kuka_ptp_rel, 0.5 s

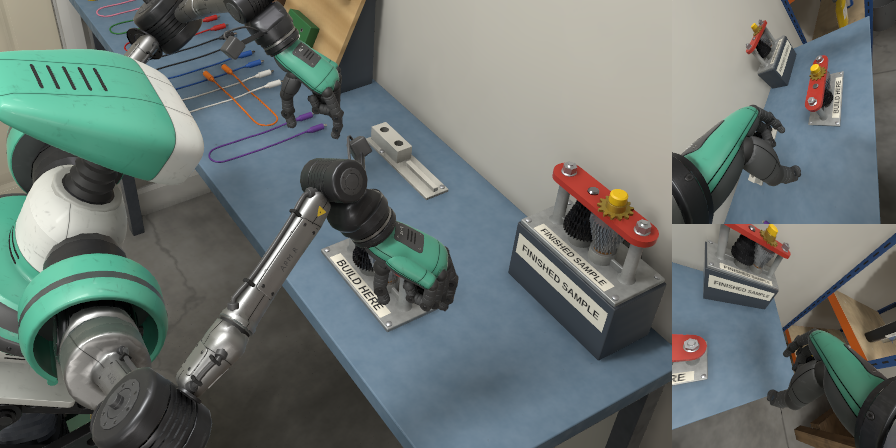R joints 13 113 51 107 92 -94 55, 541 -353 175, -1 0 -100, 91 -43 -1, 40, tips 15 9 124, 15 84 125, 6 44 74, -10 40 66, -22 39 59. L joints 141 41 -70 106 99 -85 31, 525 45 175, 0 -1 -100, -77 64 -1, 40, tips 15 -9 124, 15 -85 126, 6 -43 74, -10 -40 66, -21 -39 60. Torso joints 28. Base. Camera 210 -1050 1001, 23 70 -67, 95 -30 1

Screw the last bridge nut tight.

END
